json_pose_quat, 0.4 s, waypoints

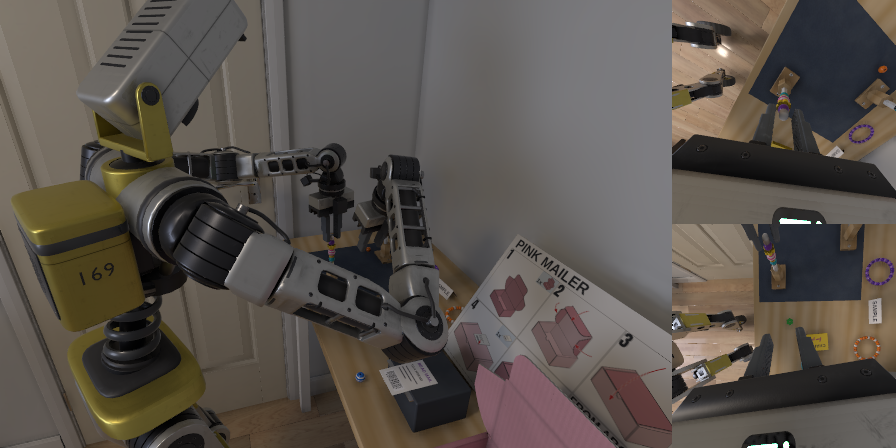R 442 -136 224, 11 41 -91, 97 -26 0, 33. L 488 38 162, 0 0 -100, 99 -11 0, 24. Base. Camera -157 -646 648, 63 65 -44, 72 -69 0
{"right": {"position": [0.442, -0.136, 0.224], "rotation": [0.130, -0.775, -0.594, -0.173], "gripper": 0.033}, "left": {"position": [0.488, 0.038, 0.162], "rotation": [0.001, 0.744, 0.668, -0.002], "gripper": 0.024}, "base": [0.000, 0.000, 0.000]}

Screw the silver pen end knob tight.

{"left": {"rotation": [-0.003, 0.603, 0.798, -0.002]}, "base": [0.000, 0.000, 0.001]}
